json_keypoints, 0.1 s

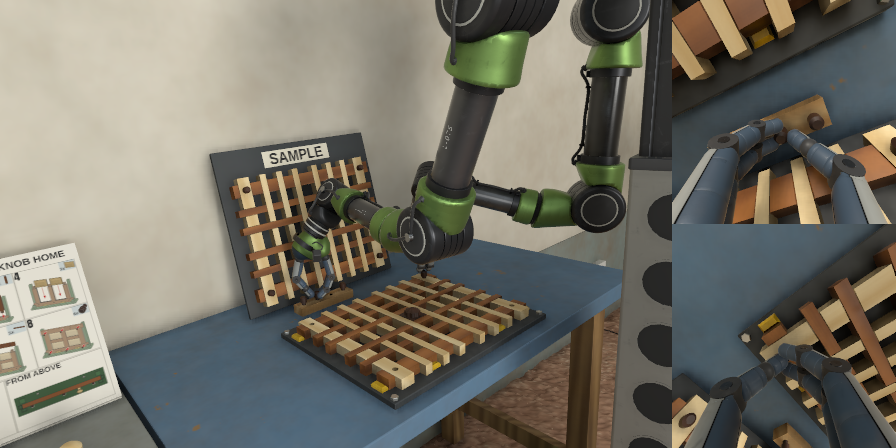R 440 -92 65, 0 0 -100, -79 61 0, 0, tips 0 -5 144, 12 3 146, -12 3 146. L 589 145 42, 0 0 -100, 60 80 0, 6, tips 0 12 145, 12 -10 146, -12 -12 147. Base. Camera -251 863 494, 70 -67 -25, -70 -70 -8
{"right": {"points": [439.7, -92.2, 185.1, 448.1, -97.9, 65.2, 432.2, -85.8, 65.1], "thumb": [0.0, -4.6, 144.0], "index": [11.5, 2.7, 145.6], "middle": [-11.5, 3.4, 146.0]}, "left": {"points": [589.4, 144.9, 162.4, 597.1, 154.7, 42.3, 581.7, 134.3, 42.4], "thumb": [0.0, 11.8, 145.2], "index": [11.5, -9.6, 146.3], "middle": [-11.5, -12.2, 146.9]}, "base": [0.0, 0.0, 0.000]}

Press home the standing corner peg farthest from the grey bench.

{"right": {"points": [438.0, -91.4, 170.5, 445.8, -97.2, 50.4, 429.9, -85.0, 50.5], "thumb": [0.0, 11.1, 135.9], "index": [11.5, -8.7, 140.1], "middle": [-11.5, -10.4, 139.4]}, "left": {"points": [589.6, 144.8, 162.1, 595.6, 152.4, 42.1, 583.5, 136.4, 42.1], "thumb": [0.0, 6.7, 143.3], "index": [11.5, -7.1, 145.2], "middle": [-11.5, -6.3, 144.9]}}
